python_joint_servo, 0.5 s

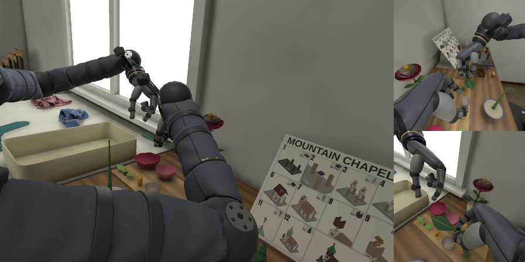R joints 72 12 -67 99 -119 68 -121, 487 150 210, -23 39 -89, 86 52 1, 4, tips 15 35 124, 16 61 125, 6 45 64, -10 42 58, -22 41 52. L joints 59 65 -41 95 120 -85 -8, 465 268 251, -41 -37 -83, -67 74 0, 16, tips 15 -25 124, 15 -69 125, 7 -43 74, -10 -40 66, -22 -39 59. Torso joints 623. Camera 200 -467 503, 52 78 -35, 85 -52 11
right.servo_j([1.255, 0.210, -1.162, 1.731, -2.083, 1.193, -2.120])
right.gripper.move(0.004)
right.move_thumb(0.015, 0.035, 0.124)
right.move_index(0.016, 0.061, 0.125)
right.move_middle(0.006, 0.045, 0.064)
right.move_ring(-0.010, 0.042, 0.058)
right.move_little(-0.022, 0.041, 0.052)
left.servo_j([1.032, 1.136, -0.722, 1.654, 2.099, -1.477, -0.146])
left.gripper.move(0.016)
left.move_thumb(0.015, -0.025, 0.124)
left.move_index(0.015, -0.069, 0.125)
left.move_middle(0.007, -0.043, 0.074)
left.move_ring(-0.010, -0.040, 0.066)
left.move_little(-0.022, -0.039, 0.059)
torso.move(0.623)

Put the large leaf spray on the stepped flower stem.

right.servo_j([1.343, 0.193, -1.125, 1.967, -2.026, 1.344, -1.919])
right.gripper.move(0.000)
right.move_thumb(0.016, 0.043, 0.122)
right.move_index(0.016, 0.054, 0.123)
right.move_ring(-0.010, 0.043, 0.056)
right.move_little(-0.022, 0.042, 0.051)
left.servo_j([1.031, 1.136, -0.722, 1.654, 2.099, -1.476, -0.147])
left.move_middle(0.007, -0.044, 0.074)
left.move_ring(-0.010, -0.040, 0.065)
left.move_little(-0.021, -0.038, 0.058)
